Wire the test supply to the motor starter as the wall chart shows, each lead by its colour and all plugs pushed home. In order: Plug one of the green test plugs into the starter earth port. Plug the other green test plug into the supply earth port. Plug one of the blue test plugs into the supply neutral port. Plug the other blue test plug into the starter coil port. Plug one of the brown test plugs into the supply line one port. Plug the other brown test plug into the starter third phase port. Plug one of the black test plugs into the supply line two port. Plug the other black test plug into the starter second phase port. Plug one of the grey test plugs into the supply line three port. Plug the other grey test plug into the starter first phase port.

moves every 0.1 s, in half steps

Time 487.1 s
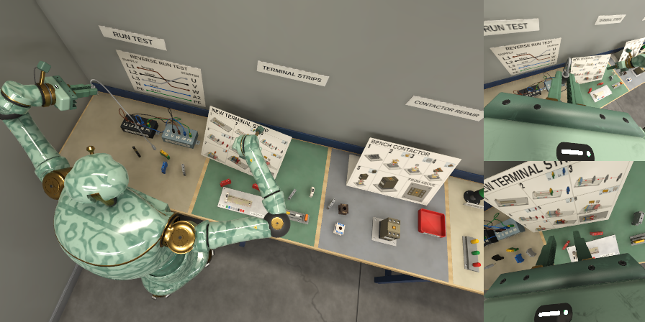C565 R515777392502593538592513464034e538737304 L385694405563552557568500426012e305716398

hold
hold
hold
hold
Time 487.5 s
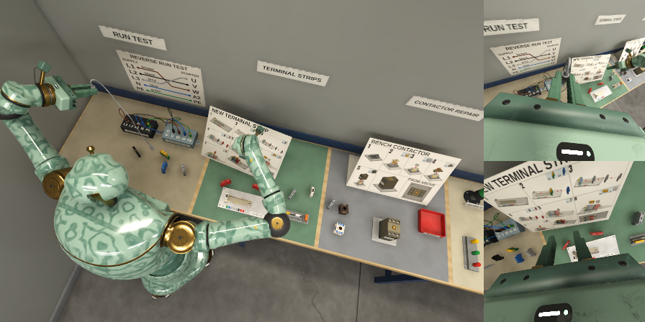C565 R515777392502593538592513464034e538737304 L385694405563552557568500426012e305716398

hold
hold
hold
hold
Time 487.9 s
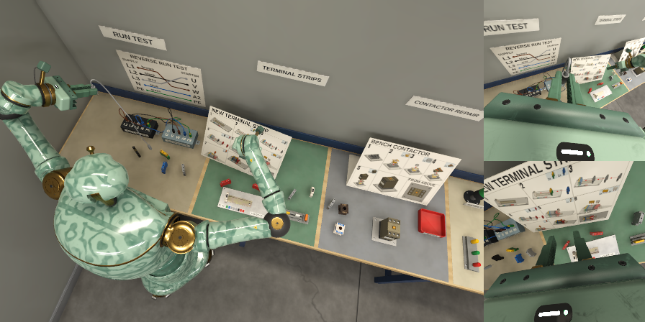C565 R515777392502593538592513464034e538737304 L385694405563552557568500426012e305716398

hold
hold
hold
hold
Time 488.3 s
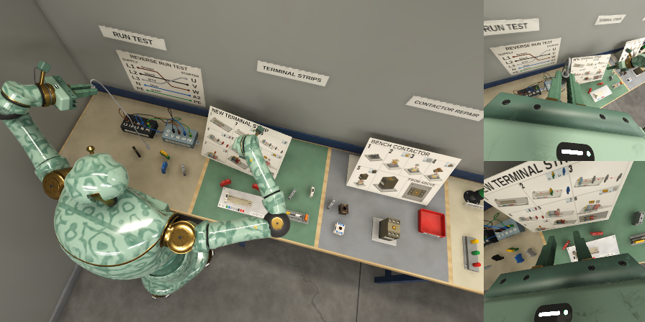C565 R515777392502593538592513464034e538737304 L385694405563552557568500426012e305716398

hold
hold
hold
hold
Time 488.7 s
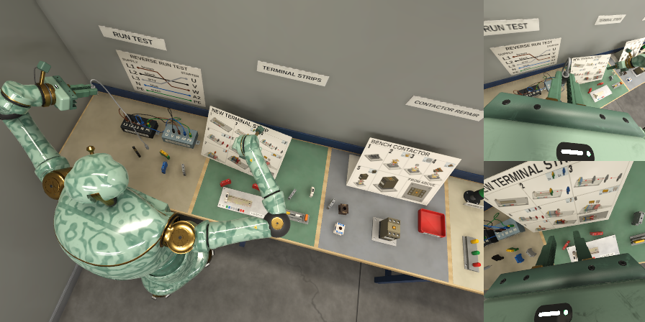C565 R515777392502593538592513464034e538737304 L385694405563552557568500426012e305716398

hold
hold
hold
hold
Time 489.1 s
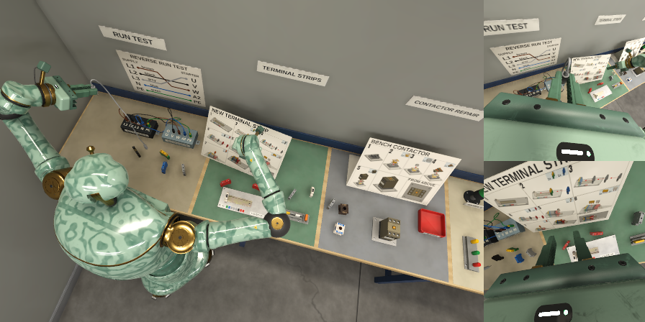C565 R515777392502593538592513464034e538737304 L385694405563552557568500426012e305716398

hold
hold
hold
hold
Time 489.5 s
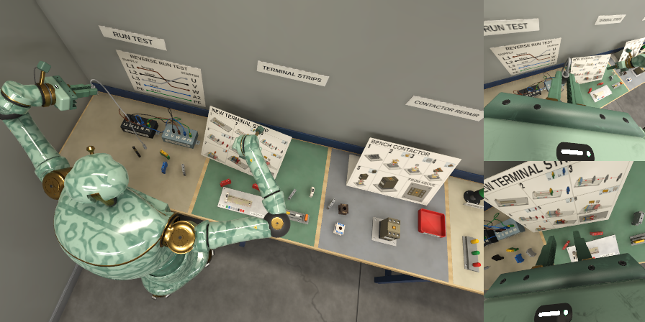C565 R515777392502593538592513464034e538737304 L385694405563552557568500426012e305716398

hold
hold
hold
hold
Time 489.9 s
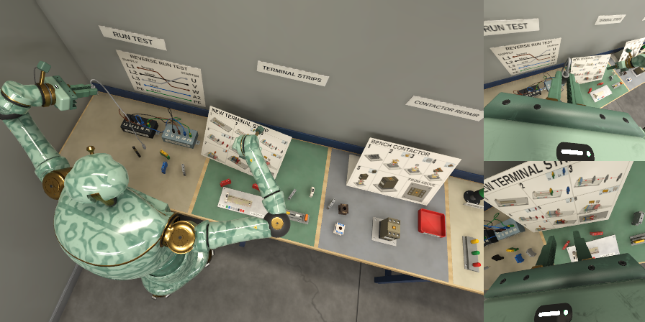C565 R515777392502593538592513464034e538737304 L385694405563552557568500426012e305716398

hold
hold
hold
hold
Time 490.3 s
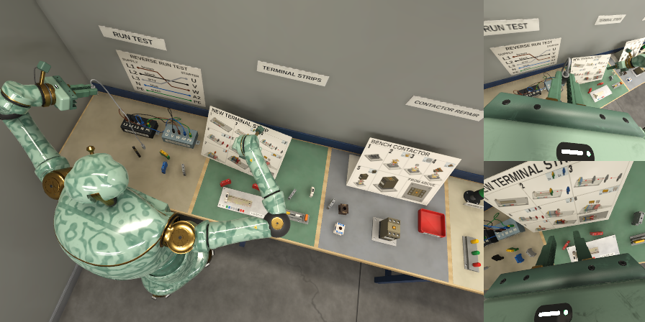C565 R515777392502593538592513464034e538737304 L385694405563552557568500426012e305716398

hold
hold
hold
hold
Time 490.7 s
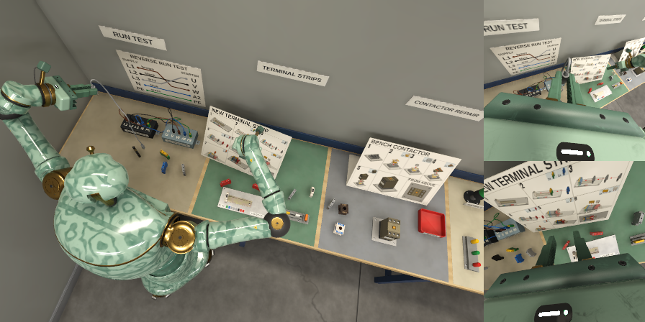C565 R515777392502593538592513464034e538737304 L385694405563552557568500426012e305716398

hold
hold
hold
hold
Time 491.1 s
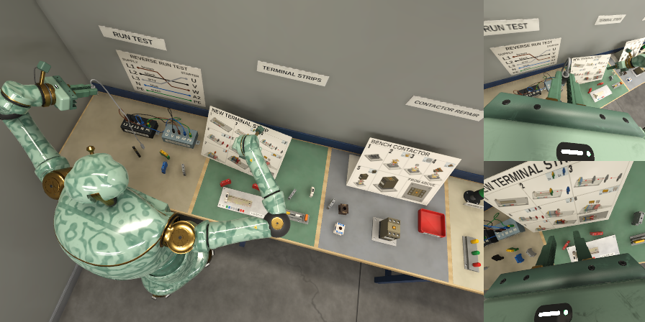C565 R515777392502593538592513464034e538737304 L385694405563552557568500426012e305716398

hold
hold
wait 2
L499500497
L494500499
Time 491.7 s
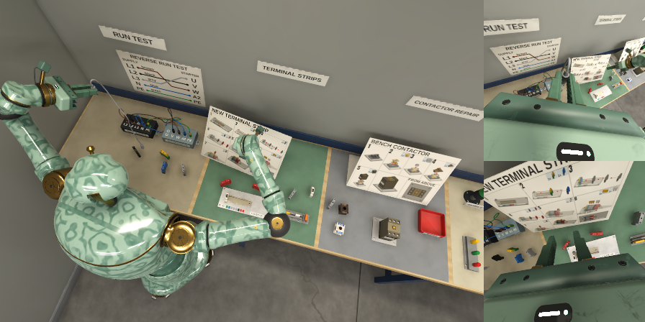C565 R515777392502593538592513464034e538737304 L385695405563552557568500426012e304716398

L486502504500498500500
L473506508500494500500
L461508513500488500500
L446512519500480500500
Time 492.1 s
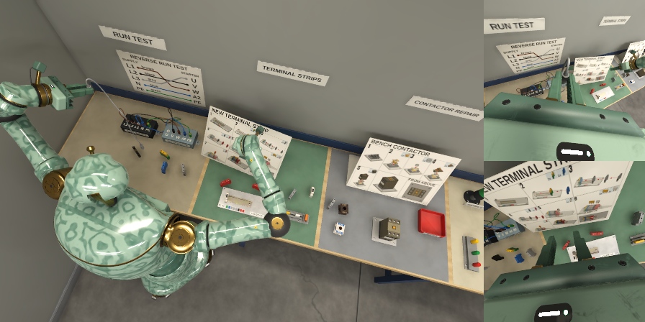C565 R515777392502593538592513464034e538737304 L380696407560552560571500430012e300719396

L435516524500472500500
L422522530499462502500
L413526534499454502500
L405530539500446500500
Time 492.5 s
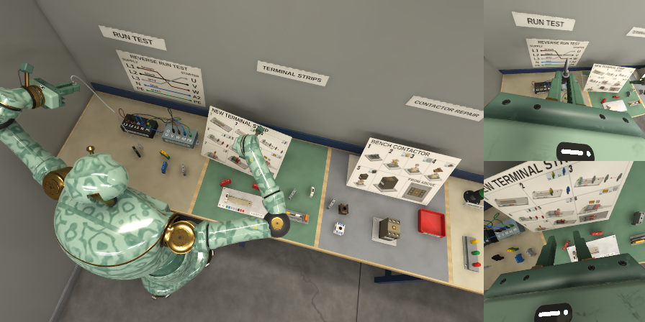C565 R515777392502593538592513464034e538737304 L364700413542552574587499451012e292723389

L404534543502440501500
L407538545501438503500
L414542549499440502500
L426546553500446500500
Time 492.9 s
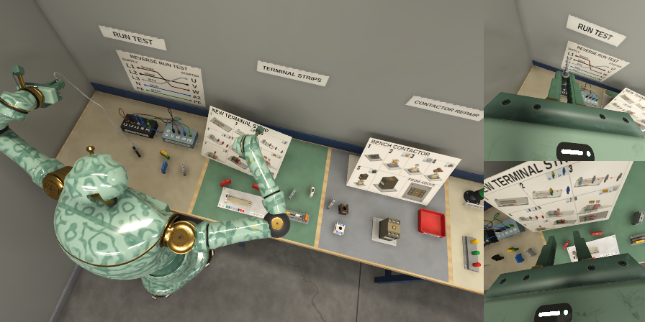C565 R515777392502593538592513464034e538737304 L343709423506552585600499493012e286728383

L435552556502454501500
L448554561501464503500
L464556565499472502500
L482560570500484500500
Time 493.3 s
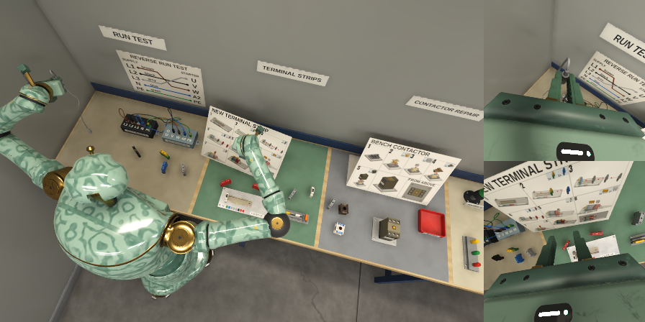C565 R515777392502593538592513464034e538737304 L332720437481553583598500522012e284734383

L498562574502494501500
L515562577502502501500
L527564579502510501500
L538566580502516501500
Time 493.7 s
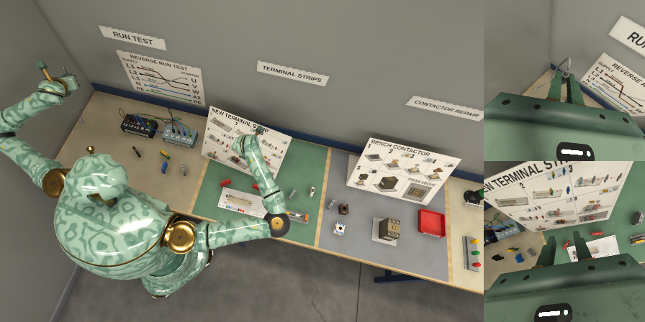C565 R515777392502593538592513464034e538737304 L334734453481552583597500523012e284739385

L544570581503520499500
L550576575503526499500
L551584565502530501500
L553588549502534501500
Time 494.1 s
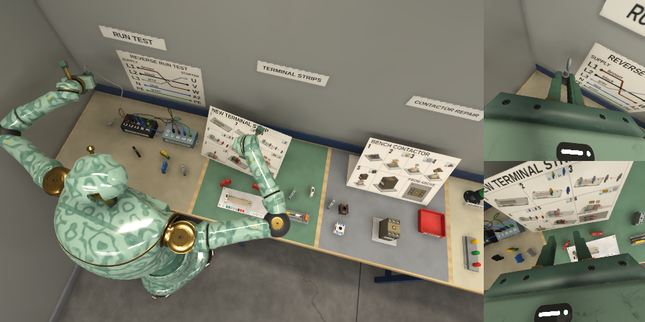C565 R515777392502593538592513464034e538737304 L344751470494552585600500506012e286742388

L553594536501536498500
L550600521501536498500
L550606505501536498500
L549606490501536498500
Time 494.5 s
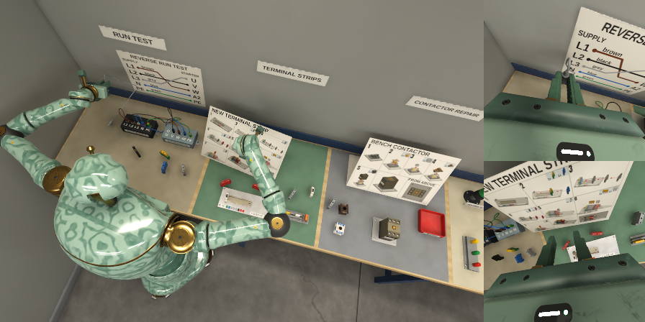C565 R515777392502593538592513464034e538737304 L354772475516551584598500481012e286747387

L547608480501534498500
L545612472500528500500e503516504
L542610468500524500500e507518508
L538602468501518498500e511522513
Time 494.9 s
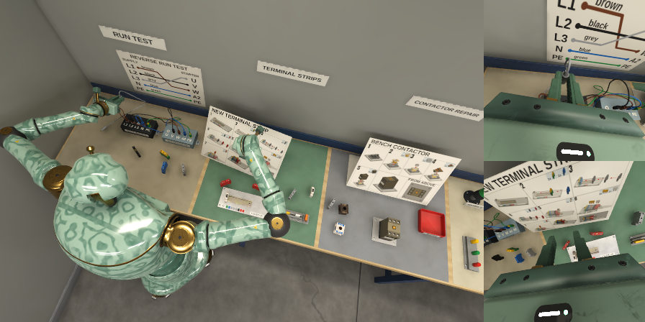C565 R515777392502593538592513464034e538737304 L364796470533551580592500461012e286751388

L531598469500514500500
L523586474500508500500
L520574479500504500500
L515560485
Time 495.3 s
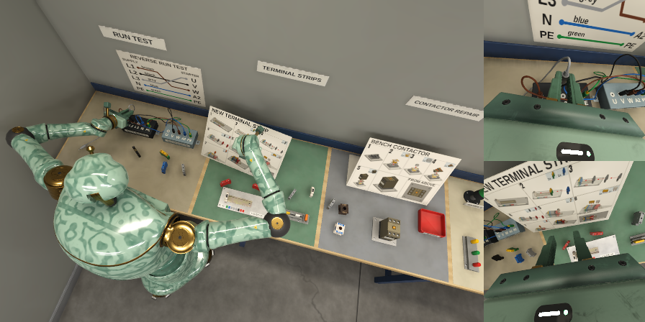C565 R515777392502593538592513464034e538737304 L369814465539550577589500455012e290757391

L508548489
L504534493
L502522496
L500514500
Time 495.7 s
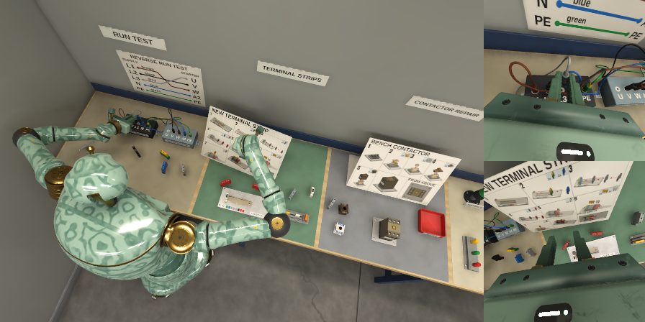C565 R515777392502593538592513464034e538737304 L371823464539550577589500455012e292761393

L498508499
hold
hold
hold
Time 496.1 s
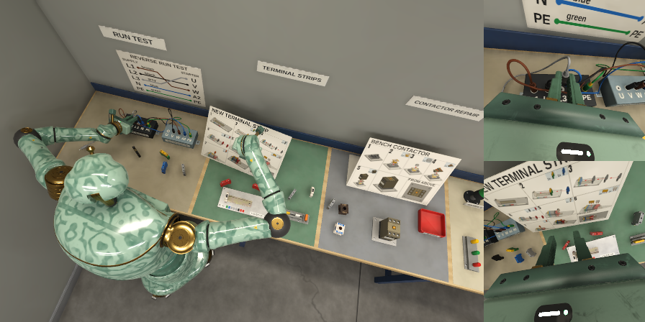C565 R515777392502593538592513464034e538737304 L371824463539550577589500455012e292762393

hold
L500504500
L502508501
L504510502
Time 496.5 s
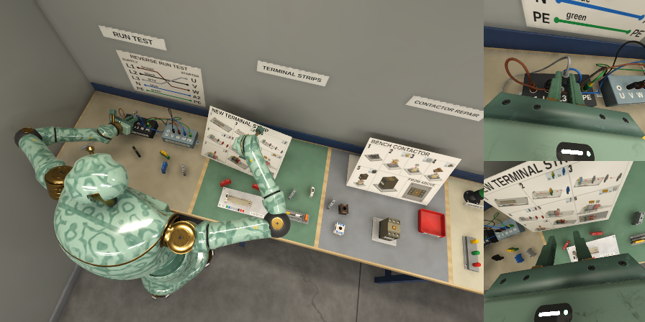C565 R515777392502593538592513464034e538737304 L372825463539550577589500455012e293762393

L502512501
L500512500
L498512499
L498512499
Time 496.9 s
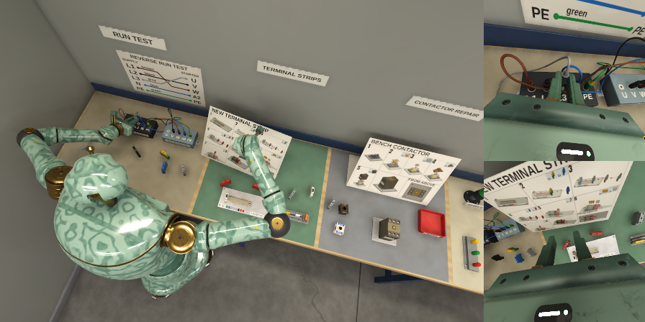C565 R515777392502593538592513464034e538737304 L372827463539550577589500455012e294764394

L498512499
L496512498500500500500e504500505
L496512498
hold
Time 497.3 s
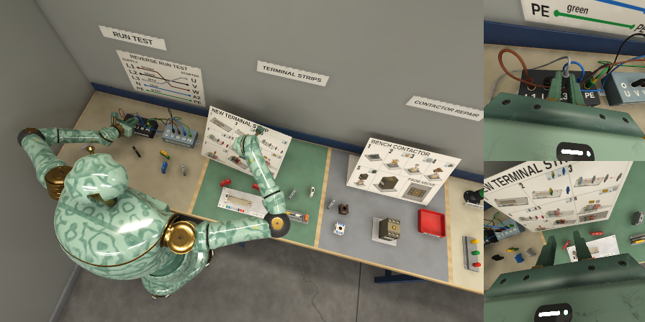C565 R515777392502593538592513464034e538737304 L372830463539550577589500455012e294764394

L498506499
hold
hold
L499502497
L500504496
